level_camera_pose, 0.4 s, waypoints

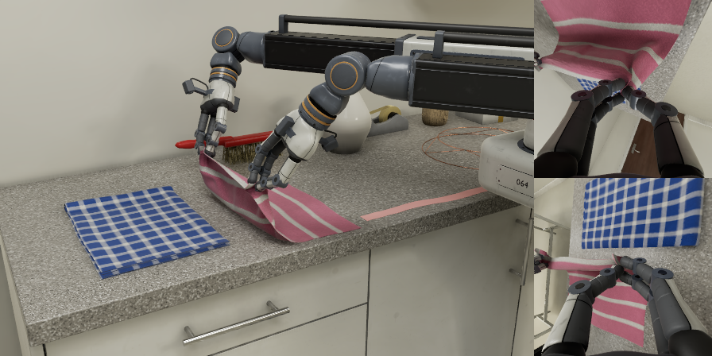R -132 370 1190, -19 78 -60, -53 43 73, 0, tips 0 -7 146, 12 4 148, -12 1 145. L -20 365 979, -59 79 19, 28 41 -87, 0, tips 0 8 146, 12 -5 147, -12 -5 147. Camera 1390, -1 35 94, 100 3 0
R467593547481578440447543573000t500500500i500500500m500500500 L495591495441579519528541413000t500500500i500500500m500500500

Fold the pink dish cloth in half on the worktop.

R474593551478574436435538566000t500508496i500491496m500497499 L503591498437575520514537408000t500492496i500507497m500507497
